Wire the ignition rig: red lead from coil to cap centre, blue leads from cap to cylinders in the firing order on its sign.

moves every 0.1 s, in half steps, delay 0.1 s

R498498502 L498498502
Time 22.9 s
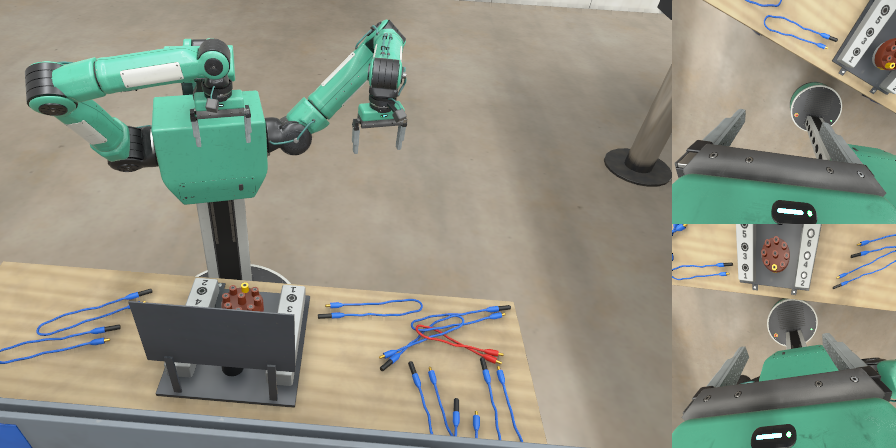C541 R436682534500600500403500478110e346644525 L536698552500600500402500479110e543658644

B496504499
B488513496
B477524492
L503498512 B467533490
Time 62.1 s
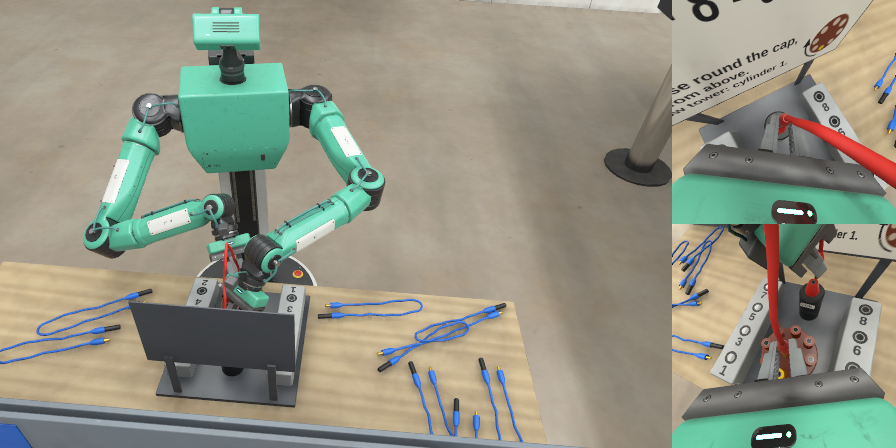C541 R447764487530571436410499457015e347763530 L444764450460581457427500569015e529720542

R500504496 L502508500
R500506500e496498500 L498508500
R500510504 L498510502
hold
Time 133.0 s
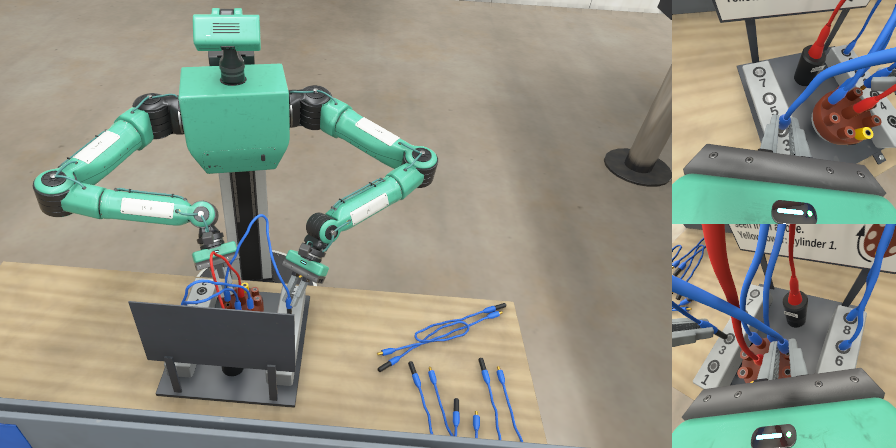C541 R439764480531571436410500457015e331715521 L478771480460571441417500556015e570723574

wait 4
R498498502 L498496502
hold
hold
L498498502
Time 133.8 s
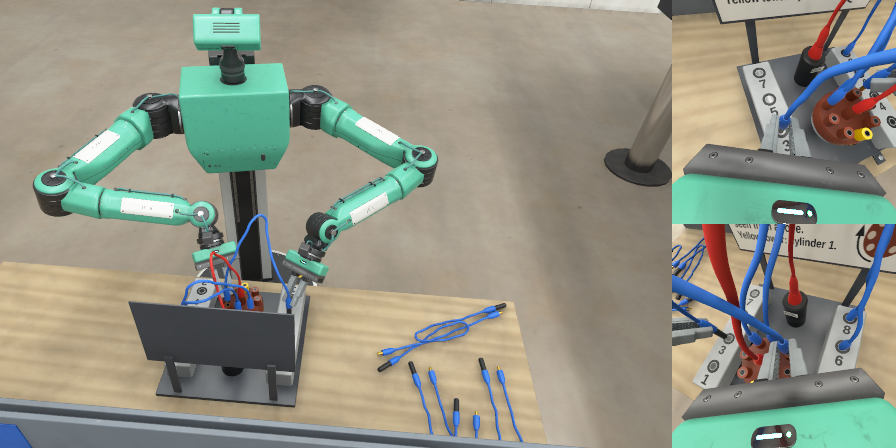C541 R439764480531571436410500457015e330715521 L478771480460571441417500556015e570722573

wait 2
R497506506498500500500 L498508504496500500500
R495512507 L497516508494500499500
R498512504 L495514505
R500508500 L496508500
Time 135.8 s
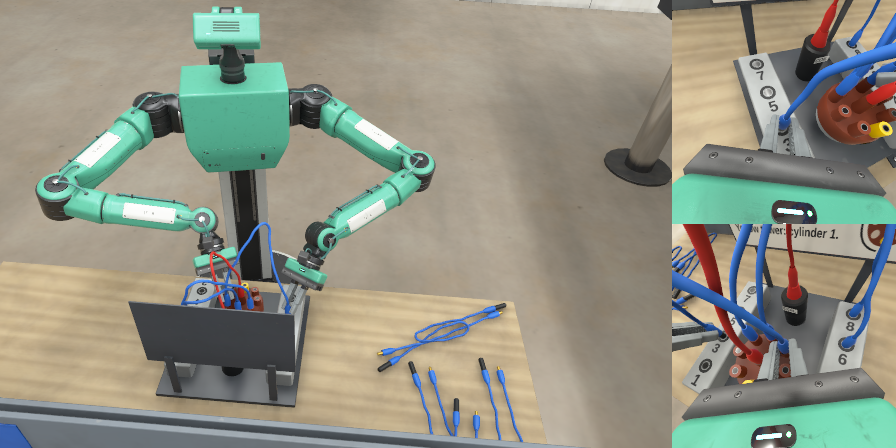C541 R439770480532568433410500457015e330720521 L477780481460568439417502556015e569729574

R500540500 L500552500
R500540498 L500560500
R500538498 L502556500
R498524500 L500544500
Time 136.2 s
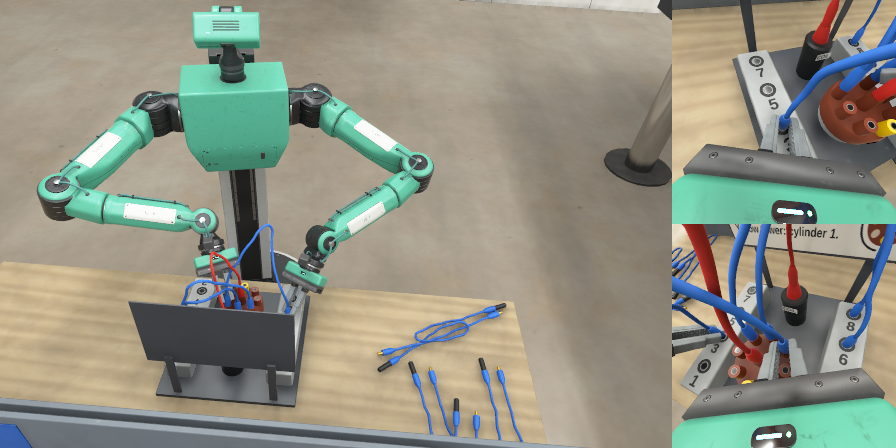C541 R439770480532567433410500457015e330721521 L477783481459567437417502556015e569731574

R498510502 L498538498
R498504502e500486498 L497538496
R498500502 L497536496
L498520498
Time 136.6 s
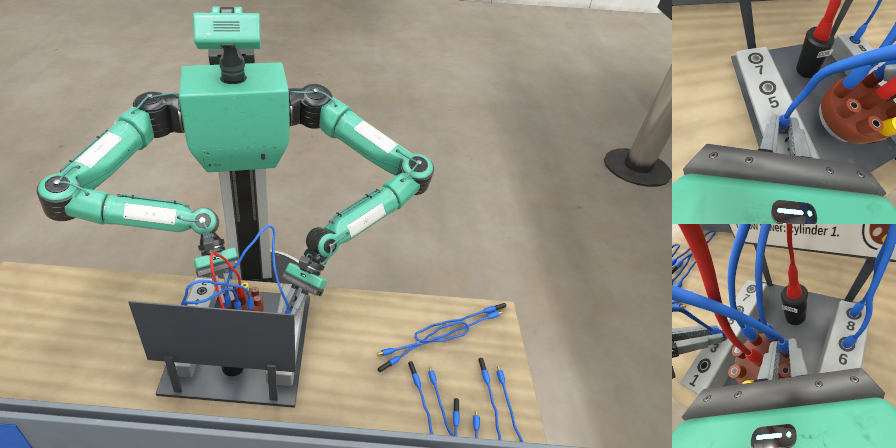C541 R439770480531569434410499457015e331720521 L477784480459567438417501556015e569732574

L500504500
L500498502
L500494502
hold
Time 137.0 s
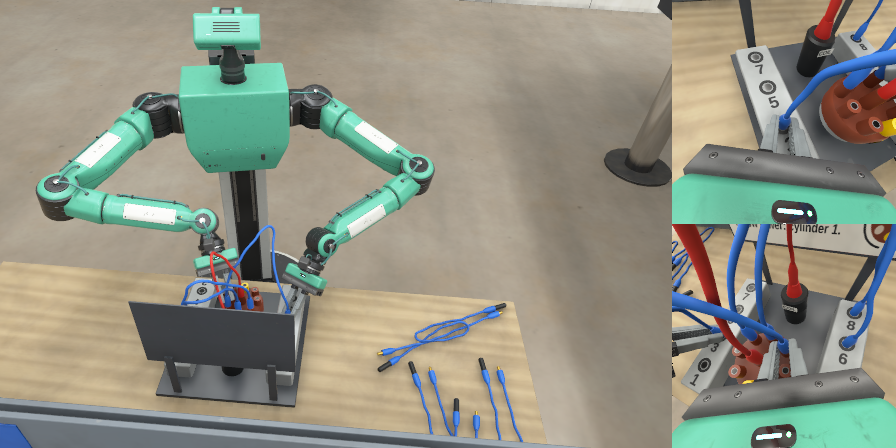C541 R439770480531570435410500457015e331719521 L477784480459568439417501556015e569731574

hold
hold
R496500503500500500510 L500494502500500498510
R498500504500500500507 L500494502500500498507
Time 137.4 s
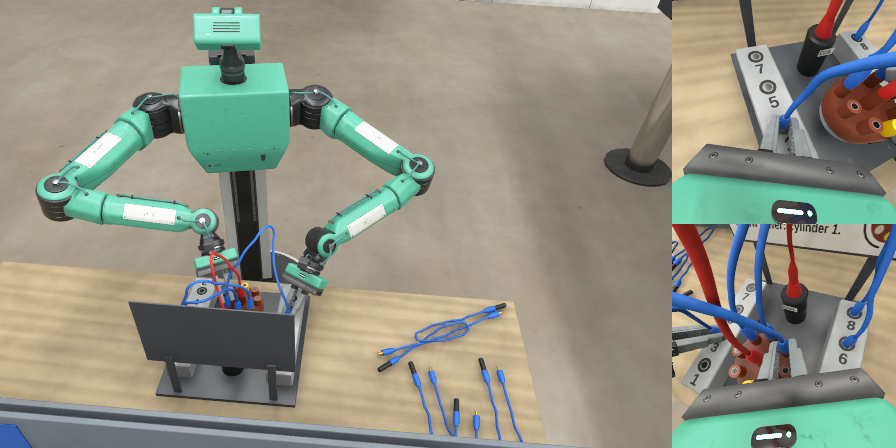C541 R439770480531570435410500457024e330719521 L477784480459568439417501556025e569731574

hold
R500498502 L498500502
R497492508 L503494506e502490498
R492482517 L512482518502500498500
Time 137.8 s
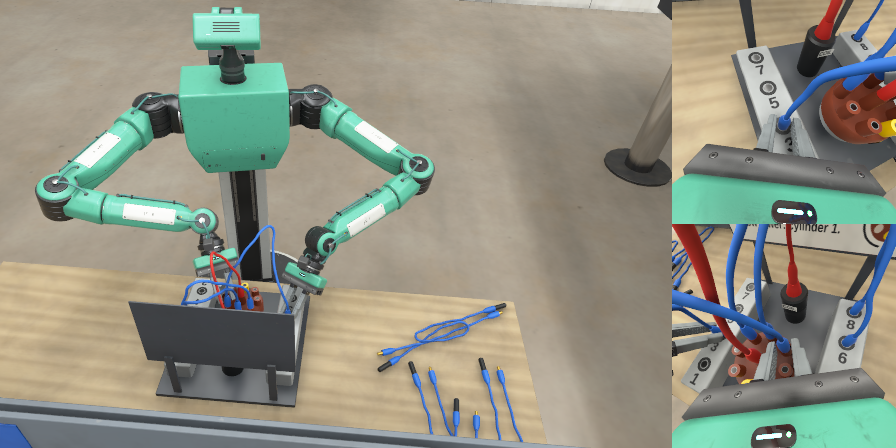C541 R439770480531570435410500457022e330719521 L478783481460569440417501556022e569729574

R483472538500490500500 L535472530509502495500
R474464565498476500500e445478524 L566466538518508488500
R462460580498464500512e425470537 L592472537526512481506
R454458581498458498500e407470551 L611480533533516476500e512470516
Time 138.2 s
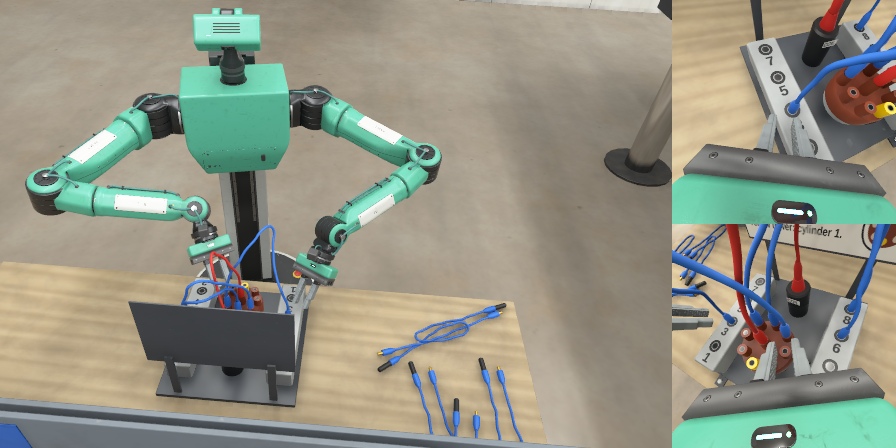C541 R435764490538569439415499447024e324716524 L488778486463576447419502559022e573723578

R449452570500458498500e406468559 L621488529540518471500e512452514
R447442556500466498500e412462564 L628488527540518469500e507450505
R444434546498472498500e419458569 L632488526538516466500e502458496
R445430540500476500500e425464570 L634496526538516466500e497472492
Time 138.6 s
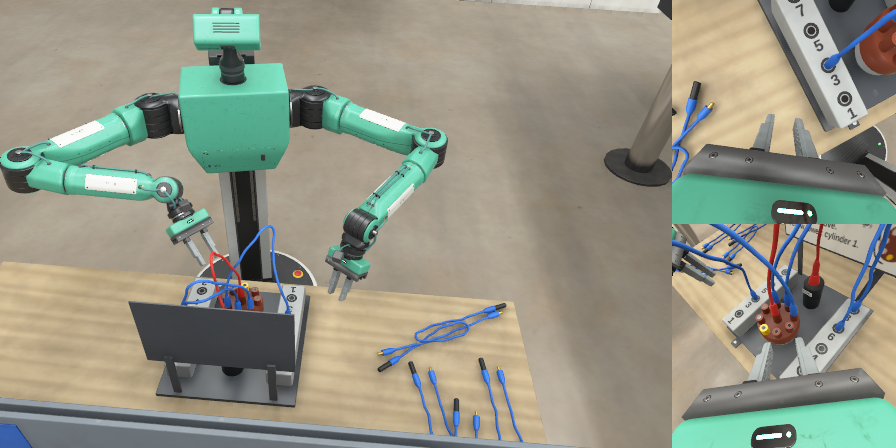C541 R424754504554568451433500426034e305709536 L514775491477593473427502568028e577713583

R447428538500478500500e435470569 L632496524536516466500e490476487
R447428538500478500500e439474573 L634500524535516464500e492480483
R447430538500480498500 L634502524533516464500e488482482
R447430538500480498500 L634502522531516463500e486484480
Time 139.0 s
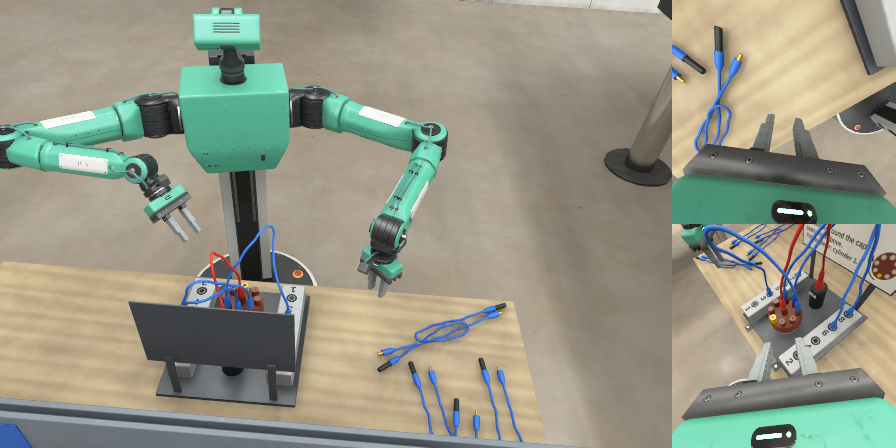C541 R413739512561568460445500416034e290702551 L542775495499600498436501576028e577708582

R452436534500482498500 L637502520529516461500
R462450528500484500500 L635502520529516459500
R476468517500490500500 L637500520529516459500
L639500519527516457500e484492480
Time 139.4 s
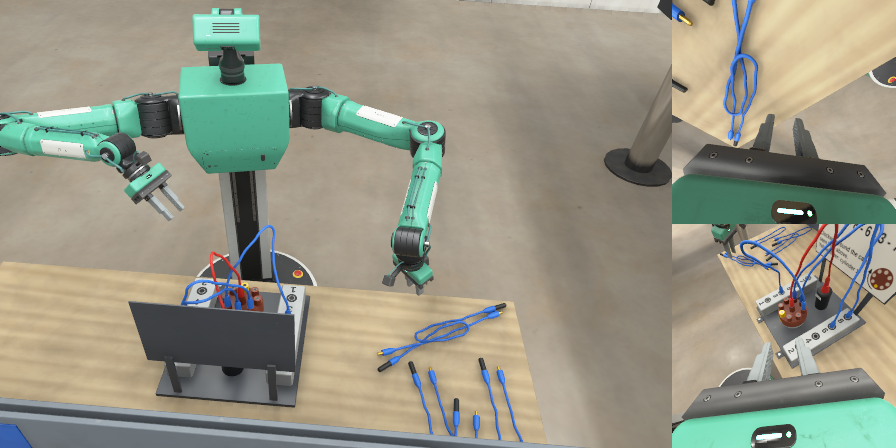C541 R404727518567567467456500410034e280702567 L573776500531593519446500584028e574705579

L637502518525514459500e485498478
L631504518523514458500e485504478
L623518517519514460500e487518478
L611532513516514464500e485526478
